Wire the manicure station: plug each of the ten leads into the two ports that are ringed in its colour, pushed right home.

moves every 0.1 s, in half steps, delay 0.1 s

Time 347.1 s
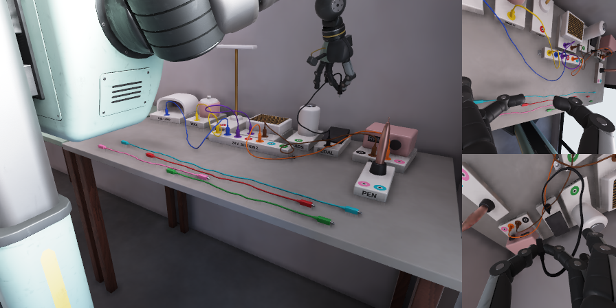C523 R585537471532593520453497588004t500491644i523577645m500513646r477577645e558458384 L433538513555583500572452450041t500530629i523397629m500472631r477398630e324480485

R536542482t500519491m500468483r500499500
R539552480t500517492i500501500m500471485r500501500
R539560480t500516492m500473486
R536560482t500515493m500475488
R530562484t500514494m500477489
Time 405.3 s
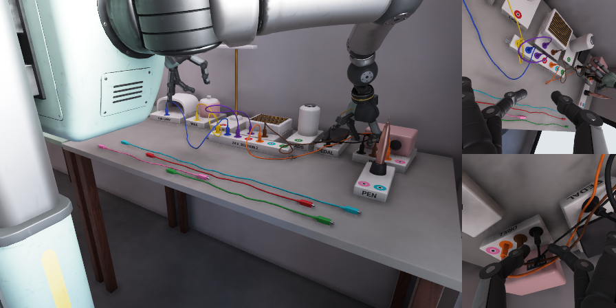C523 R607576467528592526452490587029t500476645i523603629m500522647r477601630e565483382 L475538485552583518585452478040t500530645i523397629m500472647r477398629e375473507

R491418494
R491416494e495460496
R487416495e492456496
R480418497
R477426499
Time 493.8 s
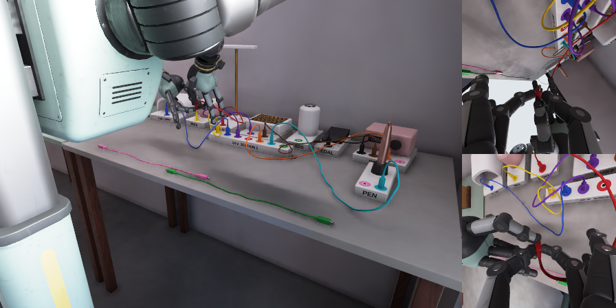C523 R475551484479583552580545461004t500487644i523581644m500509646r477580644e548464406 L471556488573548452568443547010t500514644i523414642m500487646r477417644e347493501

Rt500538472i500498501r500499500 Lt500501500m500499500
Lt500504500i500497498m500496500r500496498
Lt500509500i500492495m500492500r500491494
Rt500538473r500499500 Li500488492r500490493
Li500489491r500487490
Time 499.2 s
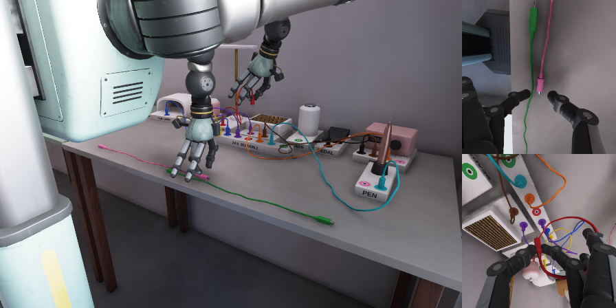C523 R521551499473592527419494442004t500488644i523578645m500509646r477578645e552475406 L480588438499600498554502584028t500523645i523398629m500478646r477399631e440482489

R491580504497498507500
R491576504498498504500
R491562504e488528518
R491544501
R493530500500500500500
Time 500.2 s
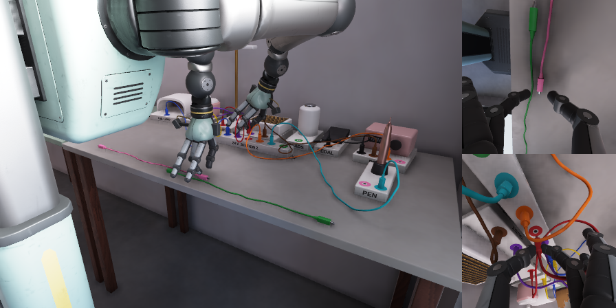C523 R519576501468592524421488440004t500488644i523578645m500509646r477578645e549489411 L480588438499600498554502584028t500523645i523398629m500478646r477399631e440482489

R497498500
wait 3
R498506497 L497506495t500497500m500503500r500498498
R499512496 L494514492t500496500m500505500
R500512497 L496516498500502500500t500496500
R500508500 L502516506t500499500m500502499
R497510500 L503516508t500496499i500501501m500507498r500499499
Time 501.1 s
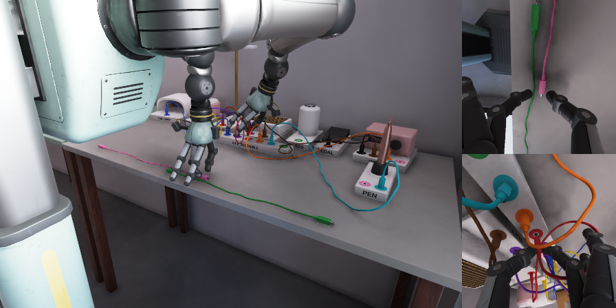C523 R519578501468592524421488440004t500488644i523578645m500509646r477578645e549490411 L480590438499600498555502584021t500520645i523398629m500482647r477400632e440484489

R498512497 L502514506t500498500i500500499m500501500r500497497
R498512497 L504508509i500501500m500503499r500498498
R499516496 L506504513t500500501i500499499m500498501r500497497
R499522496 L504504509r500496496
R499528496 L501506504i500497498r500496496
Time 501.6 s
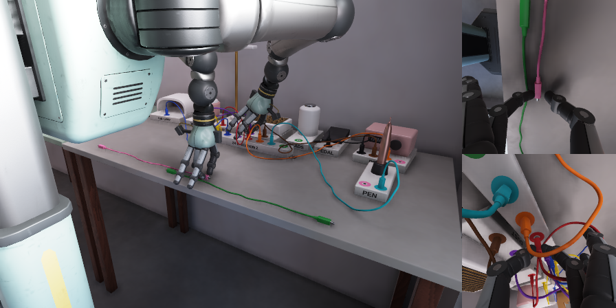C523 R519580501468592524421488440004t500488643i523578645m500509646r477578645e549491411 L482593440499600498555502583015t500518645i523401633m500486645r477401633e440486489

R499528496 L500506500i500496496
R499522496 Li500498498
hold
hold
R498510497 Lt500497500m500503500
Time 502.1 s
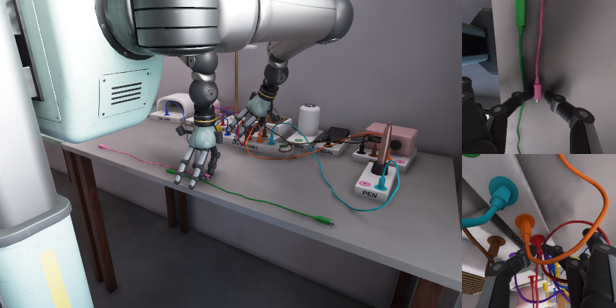C523 R519582501468591525421488440004t500489643i523578645m500510646r477578645e549492411 L482594441499600499555501583016t500518645i523398629m500484646r477401633e440486489

R499500498 Lt500496500m500504500
R499498498 Lt500496500m500504500
R499496498 Lt500496500m500504500
Lm500505500
Lt500501500m500501500
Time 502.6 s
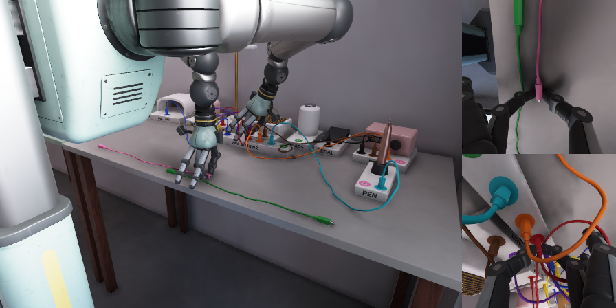C523 R519581501468592523421488440004t500488643i523578645m500510646r477578645e549492412 L482594441499600499555501584010t500515645i523397629m500487647r477401633e440486489

Lt500497499i500501501m500505498r500497497
Lt500494497i500506505m500509495r500500499
Lt500491497m500512495r500503503
Lt500492497i500506505m500510495r500505504
Rt500536474m500447449 Li500506505m500510496r500505503
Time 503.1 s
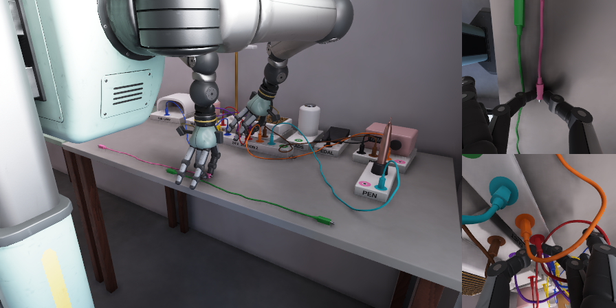C523 R519581501468592524421488440004t500488643i523578645m500510646r477578645e549492412 L482594441499600499555501583007t500515644i523402633m500490646r477404635e440486489

Rt500526484i500506497m500458467r500507497 Li500506505r500505503
R499498498t500503497i500514492m500488491r500517491 Li500507505r500504503
Rt500484502i500518489m500515500r500519489 Lr500507504
Rt500481502i500517489m500519500r500515490
Rt500480502i500513490m500521501r500510492 L496502498i500504502r500503502
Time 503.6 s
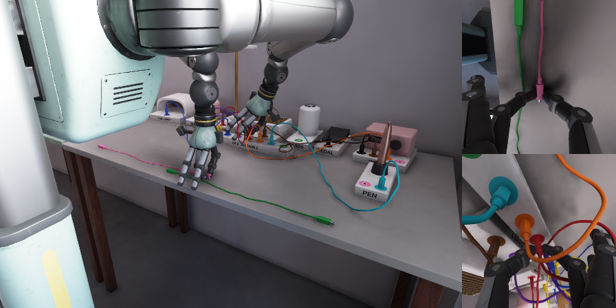C523 R519582501468592524421488440009t500485643i523589639m500512645r477592638e549492412 L482594441499600499555501583007t500515644i523410639m500490646r477411640e440486489

Rt500484501i500508494m500516500r500507494 Li500504502r500503502
Rt500489500m500511500r500504496 Li500504502
Rm500506500 Li500505502r500501500
Rt500497500m500502500
R497498500t500499500 Li500505502r500500499
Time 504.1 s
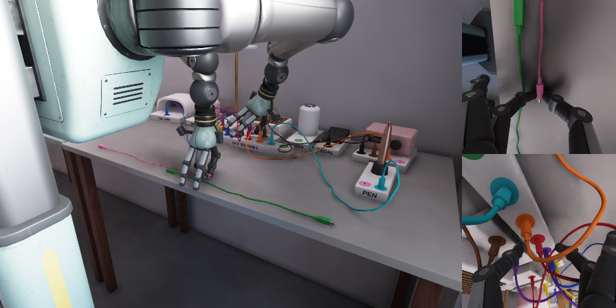C523 R519581501468592524421488440053t500464645i523603629m500535646r477602630e549492411 L482594441499600499555502583007t500514644i523416642m500490646r477417644e440486489

R499492498t500502500m500498500 Li500504502r500502501
R505484497t500503500m500496500 Lr500504502
R513474498t500505500m500495500 Lr500505502
R520466498t500505500m500496500
R529458504t500505500m500496501
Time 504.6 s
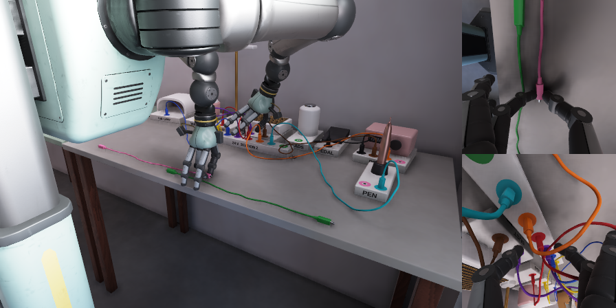C523 R521579501468592524421488440048t500466645i523603629m500532646r477602629e550490411 L482594441499600499555502583007t500514644i523422645m500490646r477420644e440486489

R537452511t500504500m500497500
R536442514
R534432513
R527424508
R517420500
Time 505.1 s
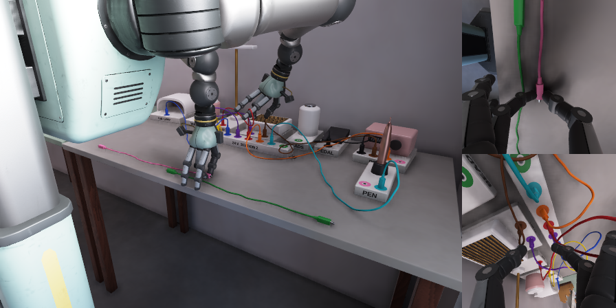C523 R531563503468592524421488440039t500471645i523602630m500528646r477602629e548480411 L482594441499600499555502583007t500514644i523422645m500490646r477422645e440486489

R508422490
R505422482t500499500i500501498
R502440482i500504496
R500454483i500510490
R497468485i500517485
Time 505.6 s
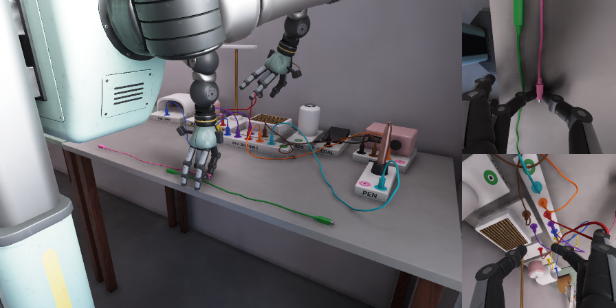C523 R534547502469592525421489440040t500470645i523589640m500528646r477602629e549473408 L482594441499600498555502583007t500514644i523422645m500490646r477422645e440486489

Ri500521482
Ri500523479
Ri500524477
Ri500525476
Ri500524475
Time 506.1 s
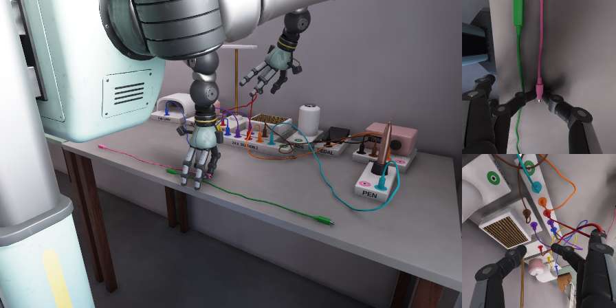C523 R534544501470592526420491441040t500470645i523590640m500528646r477602629e550471406 L482594441499600498555502583007t500514644i523422645m500490646r477422645e440486489

Ri500524475
R498494494i500512487
Ri500499501
Ri500495505
Ri500496504
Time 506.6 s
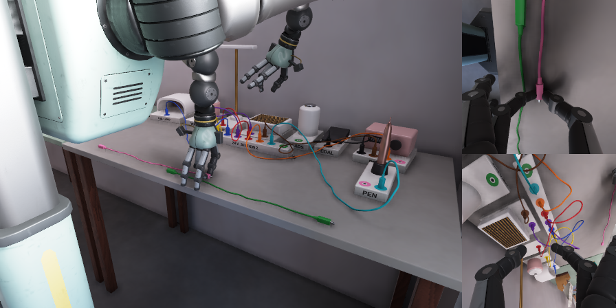C523 R534542500468592524421488440040t500470645i523607625m500528646r477602629e549471407 L482594441499600499555502583007t500514644i523422645m500489646r477422645e440486489

Ri500499501
hold
Ri500502498
Ri500501499
hold
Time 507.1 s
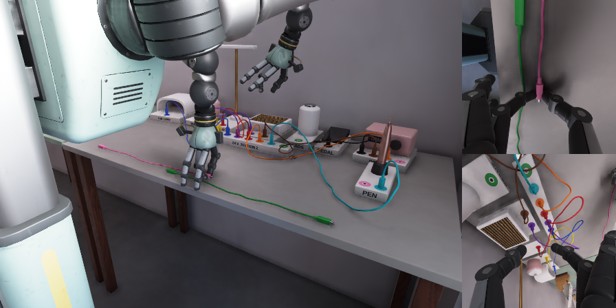C523 R534543500468592524421488440040t500470645i523602630m500528646r477602629e549471407 L482594441499600498555502583007t500514644i523422645m500489646r477422645e440486489

hold
hold
hold
R501496484507486495500 L497490500
R506494467515470490500 L497476500499498498500
R511492446525452483500e539482431 L503458500495482493500
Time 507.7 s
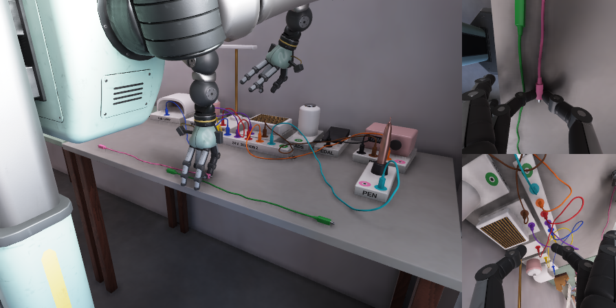C523 R534543499468592524423490436040t500470645i523601630m500528646r477602629e550470406 L482593441499600498555502583007t500514644i523422645m500489646r477422645e440486489

R513490428533438477500 L511444502489462488500
R517486410534434476500 L526438506480440482500
R522486399533434474500 L541436510472422478500e429502545
R524486395532434473500 L554438514466416480500
R525486392531432471500 L560442516460416482500
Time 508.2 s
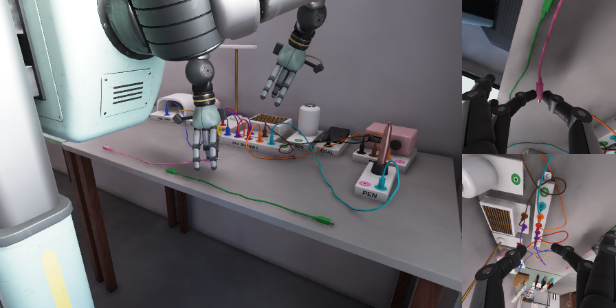C523 R540540476472590535475528407040t500470645i523601630m500528646r477602629e564467372 L490578442518597486509512599007t500514644i523422645m500489646r477422645e424484500

R525486390531432468500 L565448516454416486500
R524486391530432467500 L568452516450418488500
R524486391529434465500 L568452516444422490500e454546518
R521488395529436465500 L568452516439426494500
R512492409526444467500 L568454516434430497500
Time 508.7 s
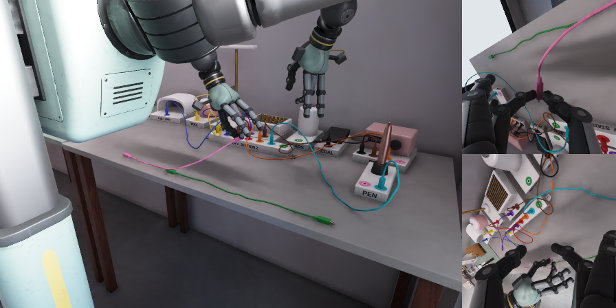C523 R547537450475587543536549421040t500470645i523601630m500528646r477602629e566471343 L507566446543585470450550571007t500514644i523422645m500489646r477422645e413493505

R501500428520454473500 L568458511431434499500
R488508465512468482500 L569462505430438501500
R478512493508480487500 L570466502429444503500
R479510505504488492500 L563476495432454504500e507564483
R487504506 L550486487443464503500
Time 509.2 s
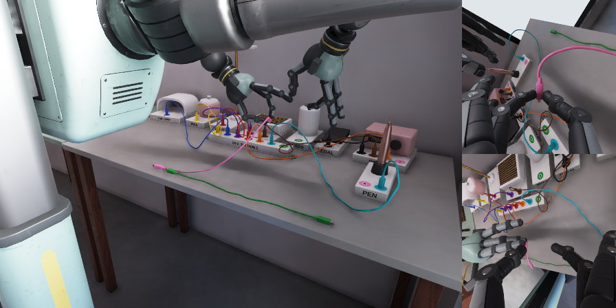C523 R547538435477584549572548450040t500470645i523601630m500528646r477602629e562481325 L527554448565562456428569490007t500514644i523422645m500489646r477422645e409510504

R492502503 L535494483461476503500
R494500499 L525500483472486502500
L514500485486494500500
L505498494
hold
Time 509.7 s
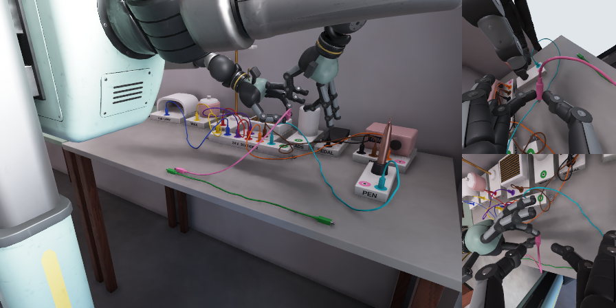C523 R545539436477584549573548452040t500470645i523601630m500528646r477602629e563481326 L537553444573548451432557453007t500514644i523422645m500489646r477422645e412521500

hold
hold
hold
hold
hold
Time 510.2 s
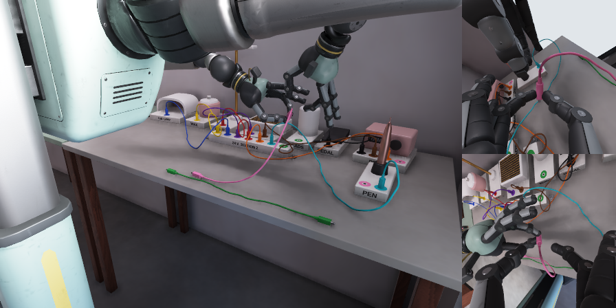C523 R545539436477584549573548452040t500470645i523601630m500528646r477602629e563481326 L538553444573547451432557453007t500514644i523422645m500489646r477422645e412521500

hold
hold
hold
R493510505499498498500t500502500i500501499m500499500
R490524510499496498500t500505500m500496500
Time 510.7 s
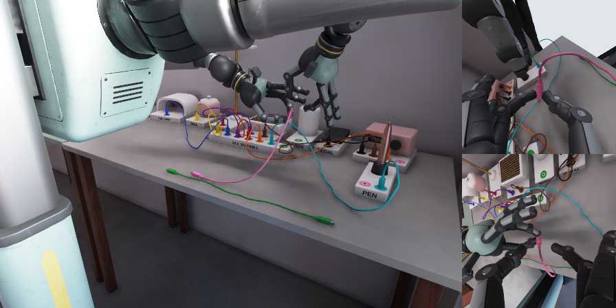C523 R545539436477584549573548452040t500470645i523601630m500528646r477602629e563481326 L538553444573548451432557453007t500514644i523422645m500489646r477422645e412521500

R488530514499494498500
R488528511500494497500t500505500m500496500
R487524509t500505500m500496500
R487522506t500505500m500496500e504496512 L498498497
R489514505t500505500m500496500e502492510
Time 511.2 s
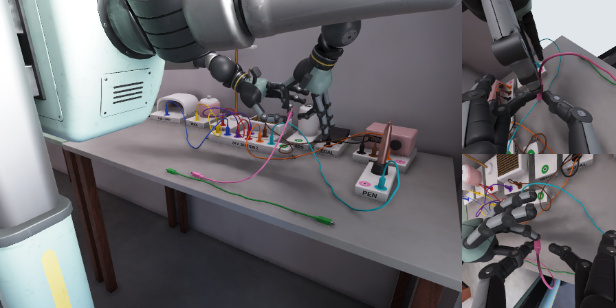C523 R543547439476585548576547455028t500476645i523601631m500523646r477602629e564480330 L538553444573548451432557453007t500514644i523422645m500489646r477422645e412521500

R492506503500500500500t500505500m500496500
Rt500505500m500496500
Rt500505500m500496500
Rt500505500m500496500
Rt500505500m500496500
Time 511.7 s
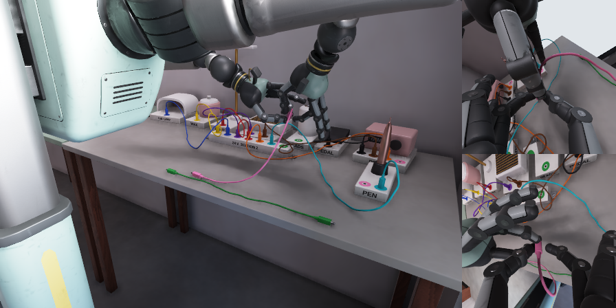C523 R542548440476585547576547455017t500482645i523601631m500517646r477602629e564479331 L538553444573548451432557453007t500514644i523422645m500489646r477422645e412521499

Rt500505500m500496500
Rt500501500m500496500
Rt500499500m500496500
Rt500509496m500488495r500499501
Rt500525486i500499501m500466479r500497503
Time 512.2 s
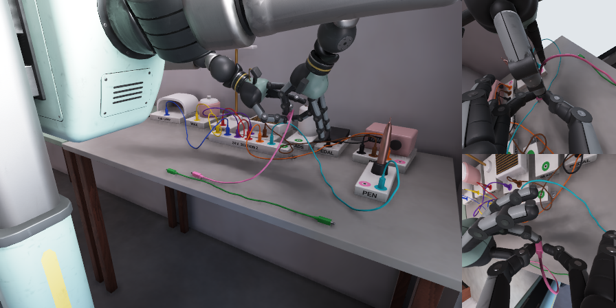C523 R542548440476585547576547455010t500486645i523601631m500513647r477602629e564479331 L538553444573548451432557453007t500514644i523422645m500489646r477422645e413521499

Rt500538474i500496503m500452459r500494505
Rt500539471i500493505m500450453r500494505
Ri500493505r500494505
Rt500537473i500493505r500494505
Ri500493504m500449453r500493505 Lt500495498m500508496
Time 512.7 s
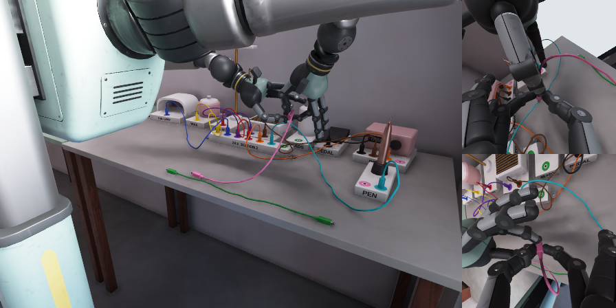C523 R542549440476585547576547455004t500489643i523594636m500511645r477596634e564479331 L538553444573547451432557453007t500514644i523422645m500489646r477422645e413521499

Ri500493504r500493504 Lt500498499m500503499
Ri500493504r500493504 Lt500501500m500499500
Ri500493504r500493504
Ri500493504r500493504 Lt500501500
Ri500494503r500493504 Lt500501500m500499500
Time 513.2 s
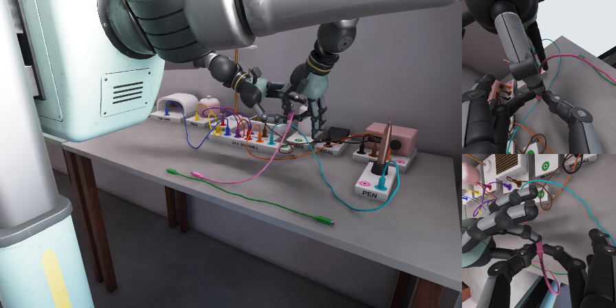C523 R542549440476585547576547455004t500489643i523584642m500511645r477586641e564479331 L538553444573548451432557453010t500515644i523422645m500487646r477422645e412521499

L497498500t500504500m500497500
Lt500507500i500492496m500491499r500492496
Lt500511501i500485491m500489500r500486492
Lt500513501i500484490m500488501r500486492
Lt500509501i500485490m500492501r500487492
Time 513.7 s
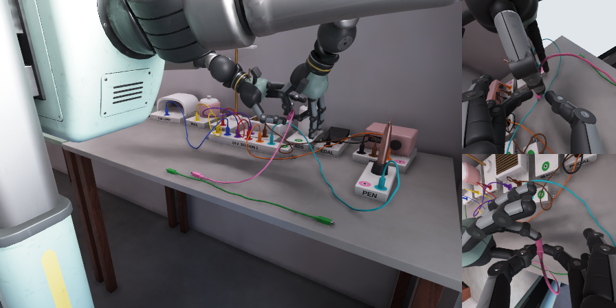C523 R542548440476585547576547455004t500489643i523579645m500511645r477580645e564479331 L538553444573548451432557453023t500521644i523416642m500481646r477416642e412521499

Li500488492m500495500r500490493
Li500492494r500492494
Lt500501500r500493495
Li500498498
hold
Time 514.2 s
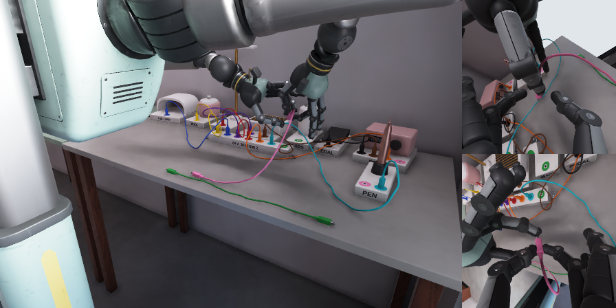C523 R542548440476585547576547455004t500489643i523579645m500511645r477579645e564479331 L538553444573548451432557453039t500529645i523398630m500472646r477398630e412521499

R499498498 Lr500499499
R506494491 L492494503
R515488482498502501500 L487492506
R527486476495514506500 L481488511
R541490471489532515500 L473484514502500499500
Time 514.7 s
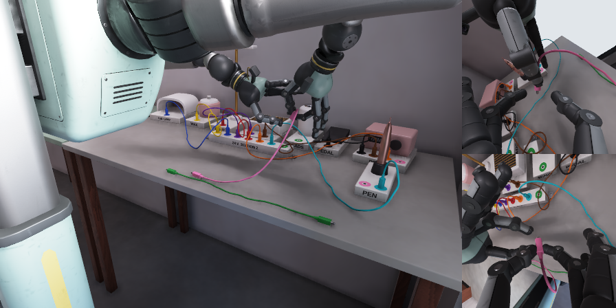C523 R546547436477585547573547451004t500489643i523578645m500511645r477579645e563481328 L536552446573548451432557453040t500529645i523398629m500472646r477397629e410520500

R557500467481552525500 L468480517514506492500
R569510466476566532500 L463482521530514487500
R574520470474572536500 L462482522548526478500
R574524473472574534500 L460482523560534475500e476444522
R572530474473574531500 L461484525567538473500e475440520
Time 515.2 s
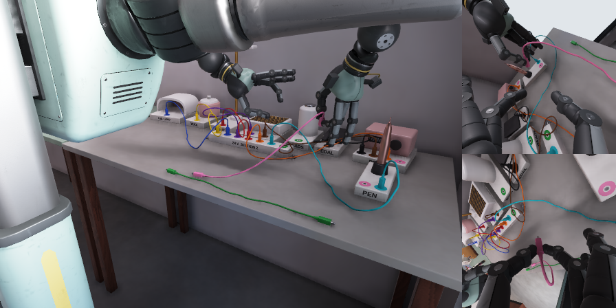C523 R562550429477587543524548415004t500489643i523578645m500511645r477579645e563483324 L528548451573551455436574481040t500529645i523398629m500472646r477397629e404515504

R572534474473576531500 L458486524569540473500e473444517
R565542471473576531500 L459488521568540475500e475448513
R558550471475578530500 L460488523566542476500
R547560472475578527500e506502515 L460488526567544477500
R535564473476576524500t500536475i500499500m500449452r500499500e506508515 L458490524566544478500
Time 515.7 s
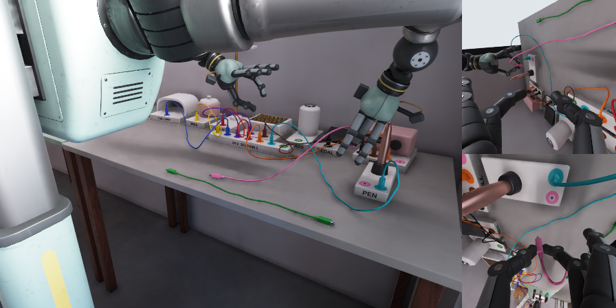C523 R582564420479591536442518421004t500489643i523578645m500511645r477579645e564484328 L516544458570561463466574558040t500529645i523398629m500472646r477397629e394497509

R526558477479566522500e505514518 L460490523564546480500
R519550479483556517500 L458490524565548481500
R512534486488538511500 L459492521563548482500
R508524490493526507500 L458492524563550482500
R503514493 L458492524565550484500
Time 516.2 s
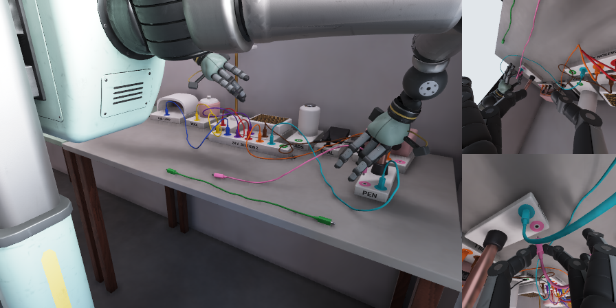C523 R587576416480593532412498452004t500489643i523577645m500511645r477578645e565487330 L507543464567568471507534594040t500529645i523397629m500472646r477397629e388489509

R499508496498504501500 L458492524564552487500
L460492523562552488500
L458492524562554488500e474462494
L458492524562554491500
L457492523560556492500
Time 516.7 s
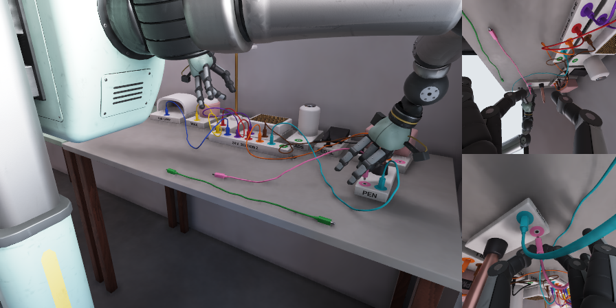C523 R588578415480593532411497455004t500489643i523577645m500511645r477578645e565488330 L496541471564574480553476581040t500529645i523397629m500472646r477397629e380480509

L460492523560556495500
L460494523560556495500
L460492523558558496500
L457492523558558499500
L458492524557558501500e474472491
